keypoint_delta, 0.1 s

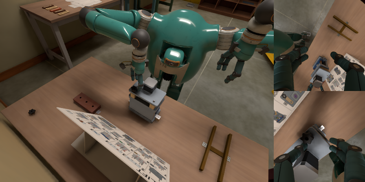R 27 486 478, 0 100 0, -27 0 96, 59, tips 0 -41 146, 12 35 147, -12 35 147. L 385 350 419, -1 100 0, -13 0 -99, 60, tips 0 39 145, 12 -38 146, -12 -38 146. Base. Camera 682, 4 75 66, 100 -6 0

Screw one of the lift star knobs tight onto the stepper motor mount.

R504500499499500506502500496t500506500i500500500m500500500 L500500500500500505499500496t500500500i500500500m500500500 B500500500
